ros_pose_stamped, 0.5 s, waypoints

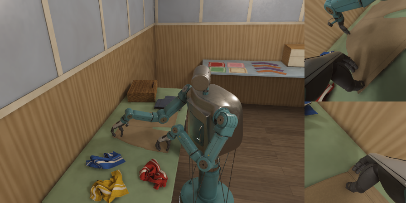R 653 -358 16, 1 0 -100, 90 -44 1, 40, tips 15 19 124, 21 74 125, 4 74 125. L 372 -58 16, 0 0 -100, -81 58 -1, 40, tips 15 -19 124, 21 -74 125, 4 -74 125. Base. Camera 847 1196 1040, -28 -86 -43, -95 32 -3
right_pose: {position: {x: 0.6528, y: -0.3585, z: 0.0164}, orientation: {x: 0.848, y: 0.530, z: 0.004, w: 0.002}}
right_gripper: {position: 0.0401}
right_thumb: {thumb_x: 0.0151, thumb_y: 0.0188, thumb_z: 0.1245}
right_index: {index_x: 0.0210, index_y: 0.0737, index_z: 0.1253}
right_middle: {middle_x: 0.0042, middle_y: 0.0740, middle_z: 0.1248}
left_pose: {position: {x: 0.3721, y: -0.0578, z: 0.0160}, orientation: {x: -0.456, y: 0.890, z: -0.002, w: 0.002}}
left_gripper: {position: 0.0397}
left_thumb: {thumb_x: 0.0151, thumb_y: -0.0192, thumb_z: 0.1242}
left_index: {index_x: 0.0211, index_y: -0.0741, index_z: 0.1253}
left_middle: {middle_x: 0.0043, middle_y: -0.0739, middle_z: 0.1252}
base: {forward: 0.0000, left: 0.0000, turn_left: 0.000}

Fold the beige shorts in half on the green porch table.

right_pose: {position: {x: 0.6513, y: -0.3570, z: 0.0124}, orientation: {x: 0.848, y: 0.530, z: 0.002, w: 0.000}}
right_gripper: {position: 0.0295}
right_thumb: {thumb_x: 0.0151, thumb_y: 0.0247, thumb_z: 0.1245}
right_index: {index_x: 0.0210, index_y: 0.0686, index_z: 0.1253}
right_middle: {middle_x: 0.0041, middle_y: 0.0688, middle_z: 0.1251}
left_pose: {position: {x: 0.3732, y: -0.0576, z: 0.0129}, orientation: {x: -0.455, y: 0.890, z: 0.000, w: 0.001}}
left_gripper: {position: 0.0308}
left_thumb: {thumb_x: 0.0150, thumb_y: -0.0235, thumb_z: 0.1241}
left_index: {index_x: 0.0210, index_y: -0.0693, index_z: 0.1253}
left_middle: {middle_x: 0.0043, middle_y: -0.0691, middle_z: 0.1252}
